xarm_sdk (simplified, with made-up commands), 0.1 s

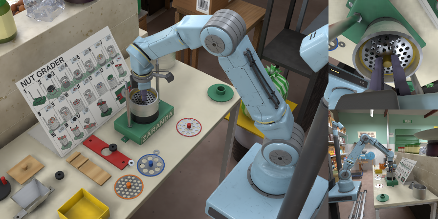R 549 85 137, 0 0 -100, 81 -58 0, 13. Base. Camera -158 844 1091, 45 -55 -70, -78 -63 0
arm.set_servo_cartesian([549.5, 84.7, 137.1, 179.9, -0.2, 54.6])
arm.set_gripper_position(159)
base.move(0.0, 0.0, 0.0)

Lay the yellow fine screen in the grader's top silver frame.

arm.set_servo_cartesian([549.4, 84.7, 132.1, 179.8, -0.3, 54.5])
arm.set_gripper_position(0)
base.move(0.0, -0.1, 0.0)
